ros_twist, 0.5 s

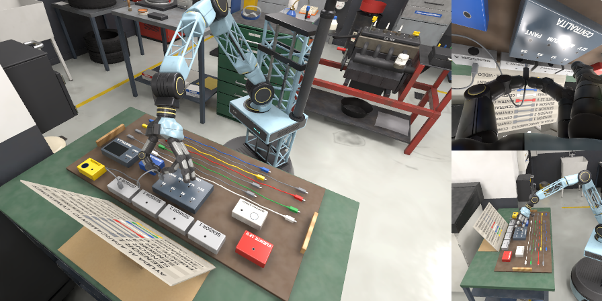R 784 354 105, 42 51 -75, -71 70 9, 4, tips 0 -16 158, 30 95 177, 0 11 160, -30 95 176. Base. Camera 933 887 704, -44 -58 -68, -82 56 5

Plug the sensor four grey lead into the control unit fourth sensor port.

twist: {linear: {x: 0.007, y: -0.005, z: -0.018}, angular: {x: 0.00, y: -0.05, z: 0.02}}
gripper: {position: 0.000}
thumb: {thumb_x: 0.000, thumb_y: -0.006, thumb_z: 0.002}
index: {index_x: 0.000, index_y: 0.006, index_z: -0.003}
middle: {middle_x: 0.000, middle_y: 0.010, middle_z: 0.005}
ring: {ring_x: 0.000, ring_y: 0.005, ring_z: -0.003}
cmd_vel: {linear: {x: 0.000, y: 0.000}, angular: {z: 0.000}}
